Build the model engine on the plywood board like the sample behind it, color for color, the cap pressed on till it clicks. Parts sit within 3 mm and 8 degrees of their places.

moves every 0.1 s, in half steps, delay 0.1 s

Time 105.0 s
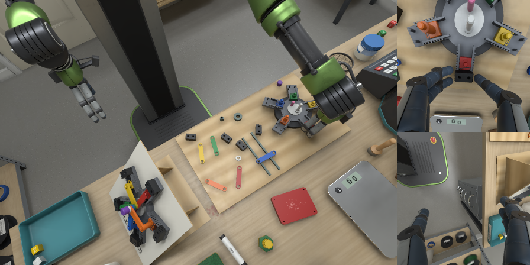C565 R412634336515596475547471417126t500425646i512574647m488574647e370560409 L583660321497600501587502549038t500528646i512473647m488473647e524563373

L464434501495474495500
L433444500491450493500
L407466501489432492500
L393486499489420494500
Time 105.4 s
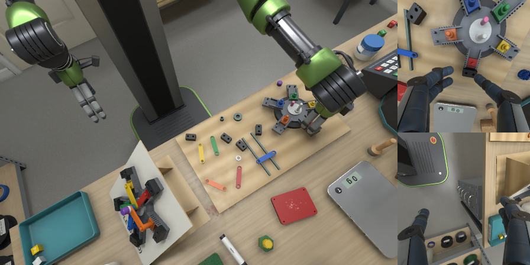C565 R412634336515596475547471417126t500425646i512574647m488574647e370560409 L576651320500600498577501564038t500528646i512473647m488473647e518568378

L387496498488414496500
L387500498486412500500
L385500500484412502500
L387498500483412506500
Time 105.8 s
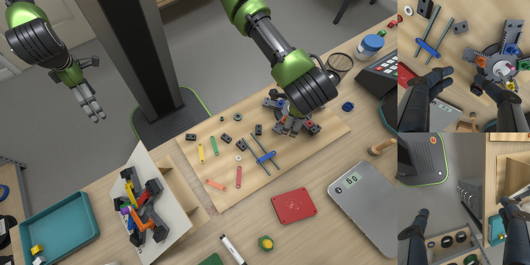C565 R411634336515596475547471417126t500425646i512574647m488574647e370560409 L558650319505599491539506592038t500528646i512473647m488473647e511571382

L385498502483414508500
L387498500480414511500
L385500500480414513500
L387500500483414518500
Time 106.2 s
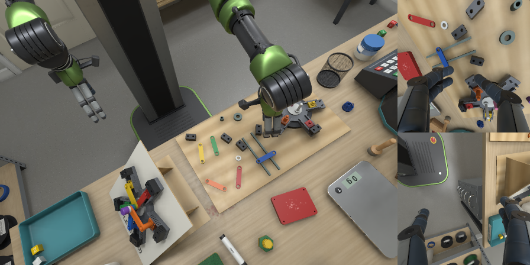C565 R411634336515596475547471417126t500425646i512574647m488574647e370560409 L540650319509598483491517598038t500528646i512473647m488473647e505574388

L387500500487414520500
L389502498495416523500
L395508497503420523500
L415530498513436520500
